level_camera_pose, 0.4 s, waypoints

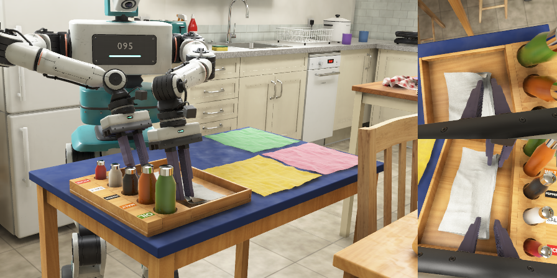R -166 449 1278, 31 89 -33, -73 0 -69, 31. L -44 450 1149, 18 96 -20, -73 0 -68, 19. Base. Camera 480, 1 26 97, 100 -3 0
R459612570531589467427500431031 L489613537518596480427500432019 B500500500

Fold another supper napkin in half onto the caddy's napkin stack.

R459595570531589467427500432031 L490595538519596480427500431030
